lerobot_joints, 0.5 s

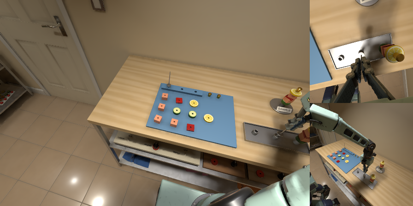R joints 52 34 23 96 -16 53 -25, 451 -297 122, 0 0 -100, 3 -100 0, 3. Torso joints 389. Base. Camera -7 156 659, 60 18 -78, 28 -96 0
{"j1.pos": 52.5, "j2.pos": 33.8, "j3.pos": 23.3, "j4.pos": 96.3, "j5.pos": -15.8, "j6.pos": 53.2, "j7.pos": -24.7, "grip.pos": 2, "t1.pos": 388.9, "forward.pos": 0.0, "left.pos": 0.0, "turn_left.pos": 0.0}

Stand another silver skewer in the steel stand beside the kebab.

{"j1.pos": 52.1, "j2.pos": 35.0, "j3.pos": 22.7, "j4.pos": 96.9, "j5.pos": -16.3, "j6.pos": 51.3, "j7.pos": -24.3, "grip.pos": 0, "t1.pos": 388.9, "forward.pos": -0.1, "left.pos": -0.1, "turn_left.pos": 0.0}
